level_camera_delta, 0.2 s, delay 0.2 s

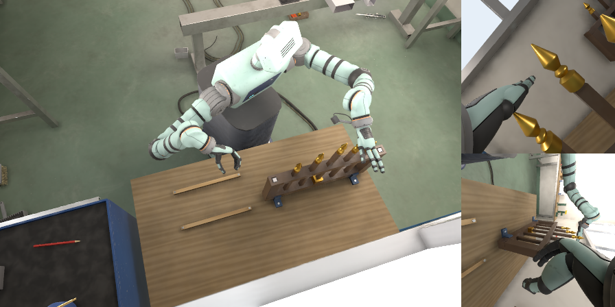R 8 972 384, 26 70 -66, 93 0 37, 34, tips 13 16 105, 18 62 105, 4 62 105. L 469 900 392, 13 88 -46, -23 47 85, 24, tips 47 -87 62, 22 -120 82, 3 -128 85. Base. Camera 1224, 1 91 42, 100 -1 0

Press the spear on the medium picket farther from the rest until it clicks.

R500499501t500500500i500501500m500500500 L493528498500502501500t501501500i500500500m500500501 B500500500
